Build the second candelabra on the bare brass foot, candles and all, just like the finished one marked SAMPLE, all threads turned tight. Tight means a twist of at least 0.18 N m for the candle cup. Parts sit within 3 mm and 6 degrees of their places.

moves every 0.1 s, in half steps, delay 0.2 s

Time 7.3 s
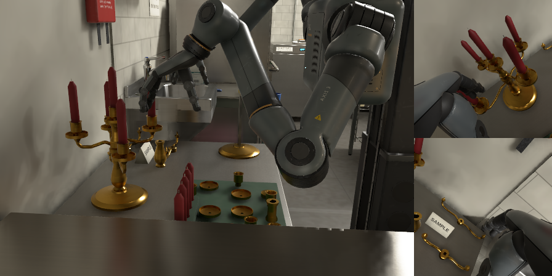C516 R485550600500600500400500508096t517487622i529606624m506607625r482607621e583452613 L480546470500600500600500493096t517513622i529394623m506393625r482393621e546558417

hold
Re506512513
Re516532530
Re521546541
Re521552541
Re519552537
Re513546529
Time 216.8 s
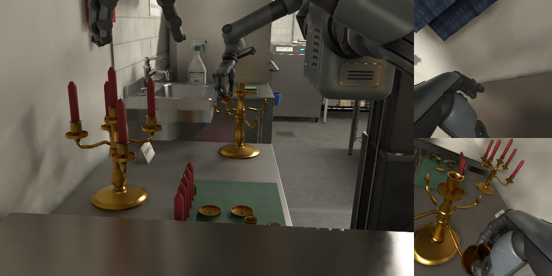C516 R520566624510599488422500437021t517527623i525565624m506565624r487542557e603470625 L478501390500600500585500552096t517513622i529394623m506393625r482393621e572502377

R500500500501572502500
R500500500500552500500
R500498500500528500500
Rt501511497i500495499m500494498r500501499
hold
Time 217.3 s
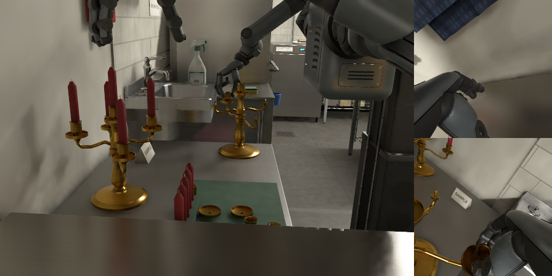C516 R521566624501599484401500490021t517527623i525565624m506565624r487542557e609463619 L478501390500600500585500552096t517513622i529394623m506393625r482393621e572502377

R500498500500500500500
hold
hold
Rt501508498i500496499m500495499
R500500500500496500500t500503500i500499500m500498500
R500500500500476500500t500499500i500501500m500501500
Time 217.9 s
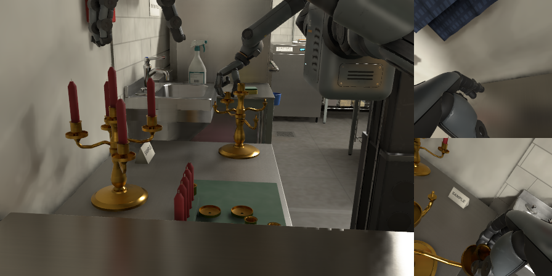C516 R520566624501599484400500491022t517527623i525565624m506565625r486543556e609461619 L478501390500600500585500552096t517513622i529394623m506393625r482393621e572502377

R500500500500452500500t500499500i500502500m500502500
R500500500500428500500t500498500i500502500m500502500
R500500500500412500500t500498500i500503500m500502500
R499500498499402498500t500496500i500504500m500505500r500499502
R499500498499398498500i500504500m500505499r500498506
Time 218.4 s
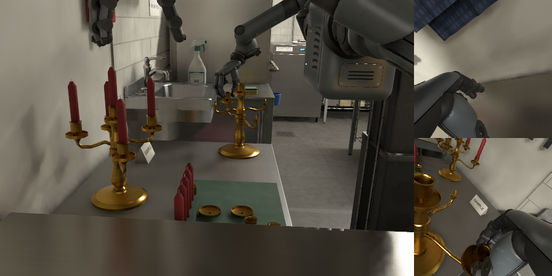C516 R521565624506599487413499451026t517525624i525567625m506568625r486543556e608468623 L478501390500600500585500552096t517513622i529394623m506393625r482393621e572502377

R499500498500398500500r500497506
R499500498502398499500m500501500r500498506
R499500498501398497500r500499505
R501502497501398497500r500500504
R502502499502398499500
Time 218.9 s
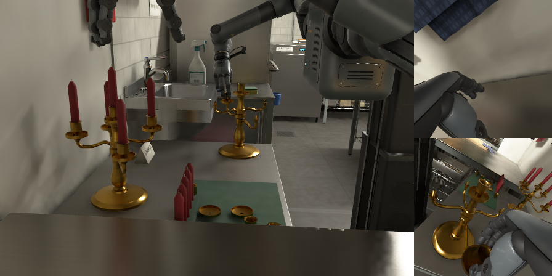C516 R521565624514599498489500401034t516521624i526572625m506573624r487540563e589476630 L478501390500600500585500552096t517513622i529394623m506393625r482393621e572502377

R502500499502398499500
R501500497502398499500
R502500499502400499500
R502502499502402499500
R500502500502410499500e490498498
